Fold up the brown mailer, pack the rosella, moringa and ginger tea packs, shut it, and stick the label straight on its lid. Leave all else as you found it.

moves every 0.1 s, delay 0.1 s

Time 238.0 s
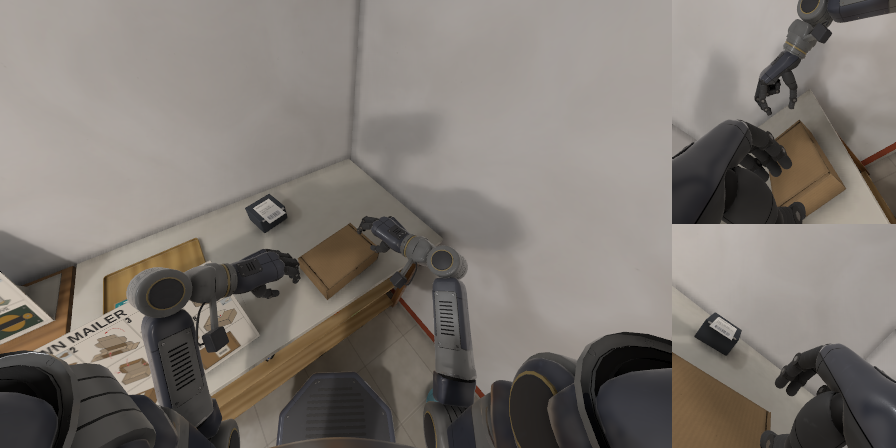C550 R524637344467585541447447566045t515517624i524577626m506577625r490540566l479539559e551637237 L470624302521597515422526443036t515479624i521428625m504428625r487427621l472425609e445636231

hold
hold
R500497499 L500497499e499498500
R500491499e500491500 L500491499e499491500
R501483499e500484500 L500483499e500484500
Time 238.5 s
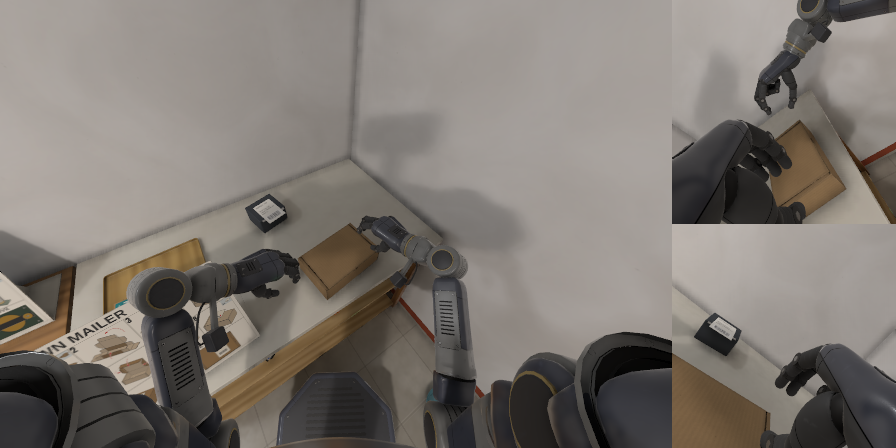C550 R524637344467585541447447567045t515517624i524577626m506577625r490540566l479539559e551637237 L470624302521597515422526443036t515479624i521428625m504428625r487427621l472425609e445636231

R501480499e500480499 L500480499e499480500
R500483499e500483499 L501483498e499482499
R500490498e500490499 L500490499e499490499
R500497499 L499497499e500497500
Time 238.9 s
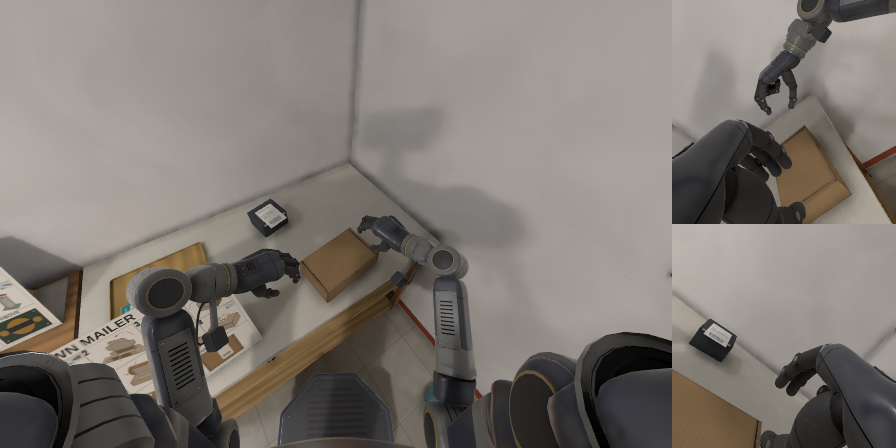C550 R524637344467585541447447566045t515517624i524577626m506577625r490540566l479539559e551637237 L470624302521597515422526444036t515479624i521428625m504428625r487427621l472425609e445636231

hold
hold
hold
hold
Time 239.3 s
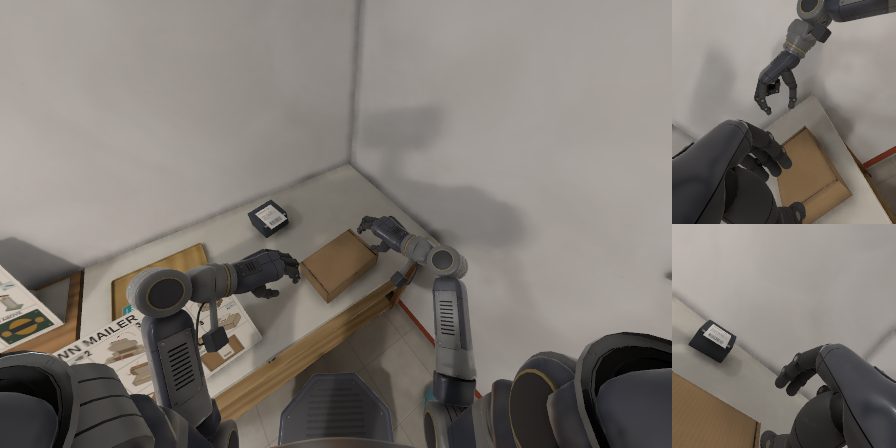C550 R524637344467585541447447566045t515517624i524577626m506577625r490540566l479539559e551637237 L470624302521597515422526444036t515479624i521428625m504428625r487427621l472425609e445636231

B499501505
B498502518
B497504536
B496506551
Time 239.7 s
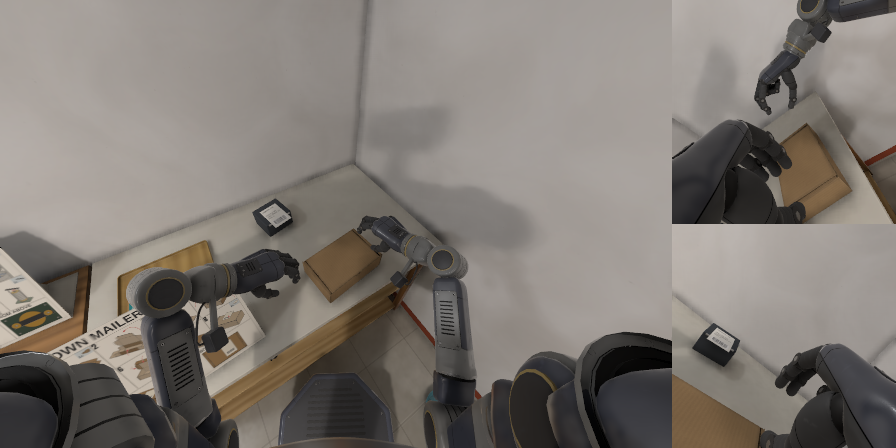C551 R524637344467585541447447566045t515517624i524577626m506577625r490540566l479539559e551637236 L470624302520597515422526443036t515479624i521428625m504428625r487427621l472425609e445636231

B495507560
B494507563
B495507561
B496506554
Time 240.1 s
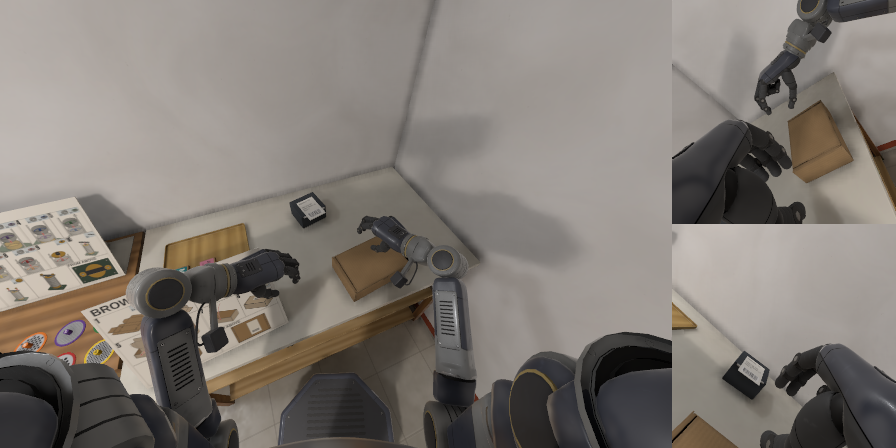C551 R524637344467585541447448567045t515517624i524577626m506577625r490540566l479539559e552637236 L470624302521597515422526443036t515479624i521428625m504428625r487427621l472425609e446636232

B496504542
B497503526
hold
hold
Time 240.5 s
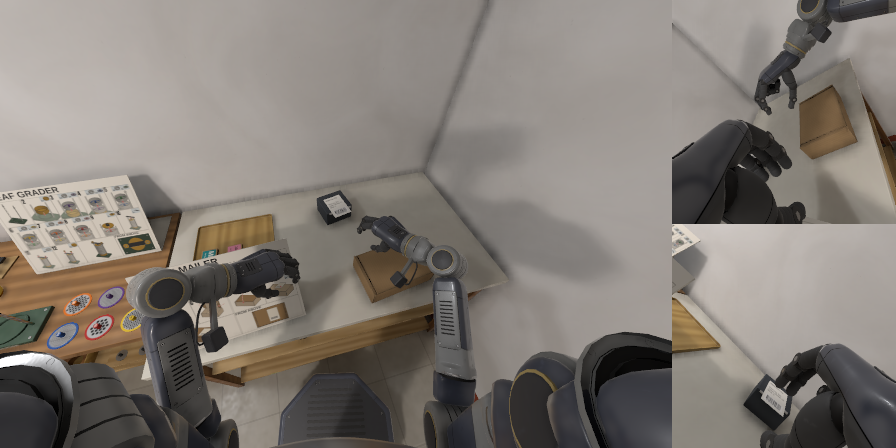C550 R524637344467585541447448566045t515517624i524577626m506577625r490540566l479539559e552637237 L470624302521597516422526443036t515479624i521428625m504428625r487427621l472425609e446636231

hold
hold
hold
hold
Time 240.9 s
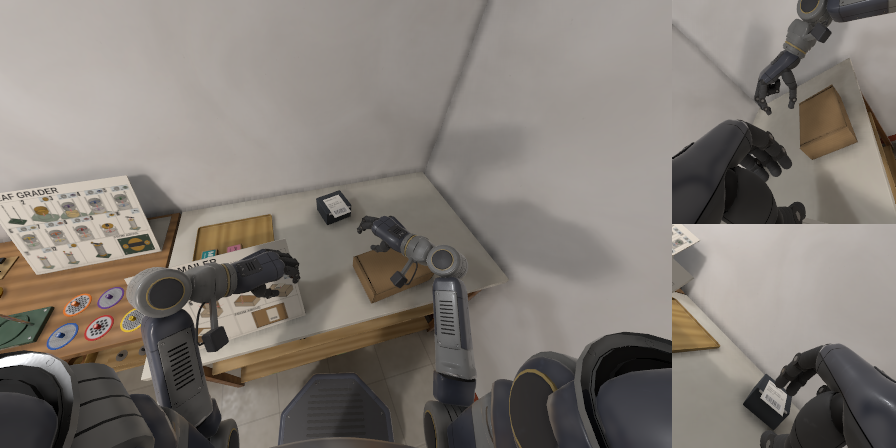C551 R524637344467585541447447567045t515517624i524577626m506577625r490540566l479539559e551637237 L470624302521597515422526443036t515479624i521428625m504428625r487427621l472425609e445636231

R497506511502502501500t500505500i500494500m500495500
R495514525504504503500
R493519534506505504500t500505500i500494500m500495500
R492521539507506504500t500504500m500496500
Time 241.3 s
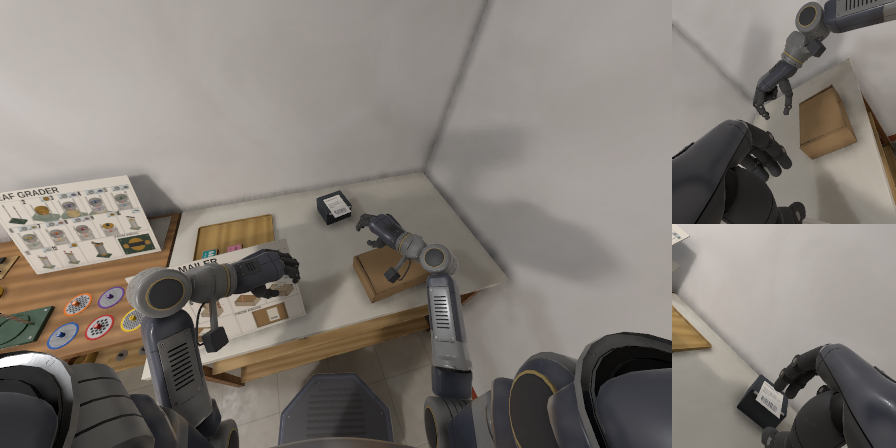C550 R523641352466582545451443566037t515521624i524572626m506573625r490540566l479539559e552637239 L470624302521597516422526443036t515479624i521428625m504428625r487427621l472425609e445636231

R491522540507506504500t500507499i500495499m500496499
R490522540507506504500t500502500i500499500m500498500
R491522540508507505500t500507499i500496499m500496499r500500499l500500499
R491522540508507504500t500498500i500501500m500501500r500500501l500501500
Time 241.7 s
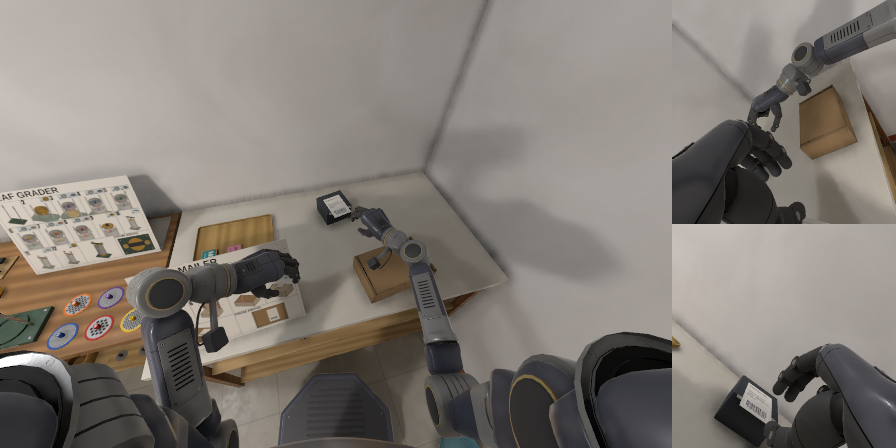C551 R519649368466576555459435564028t515526624i524568625m506569625r490540566l479539559e555636248 L470624302521597515422526443036t515479624i521428625m504428625r487427621l472425609e445636231

R492525539506506503500t500498500r500500501l500500501
R491528537505505503500l500500501e485492536
R490527530e479490533
R489523520
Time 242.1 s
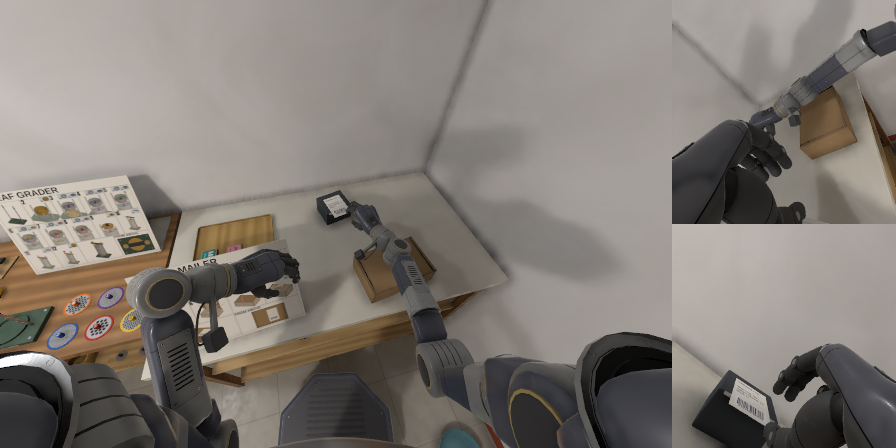C551 R515662387467569565469427561030t515525624i524569625m506570625r490540566l478539560e553634262 L470624302520597516422526443036t515479624i521428625m504428625r487427621l472425609e445636231

R493513510
hold
hold
R501499499
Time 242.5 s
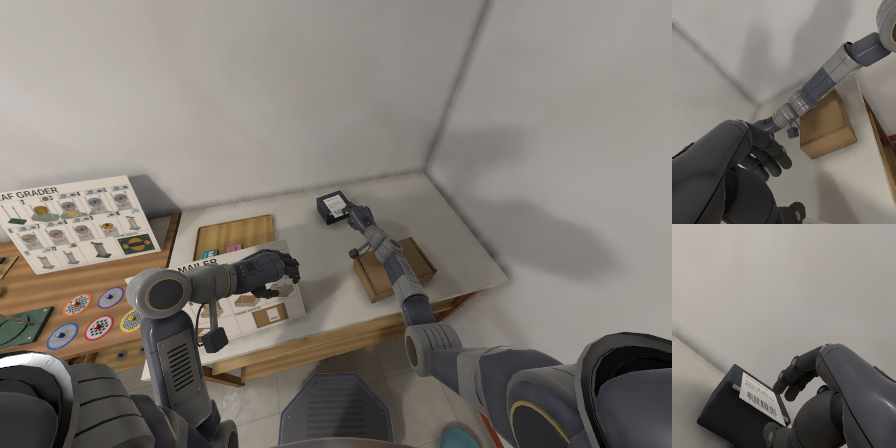C551 R513667391467568565469427561030t515525624i524569625m506570625r490540566l478539560e549631270 L470624302521597516422526443036t515479624i521428625m504428625r487427621l472425609e445636230

hold
R500501501
R496508509500501500500
R491513517
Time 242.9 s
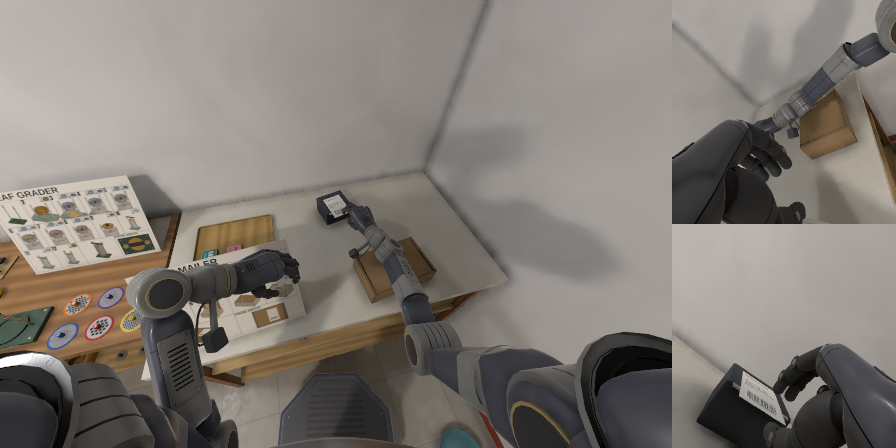C551 R513668392467568565469427561030t515525624i524569625m506570625r490540566l478539560e548631270 L470624302521597515422526443036t515479624i521428625m504428625r487427621l472425609e445636230

R488512519
R490509518500501500500
R492504516
R492501512
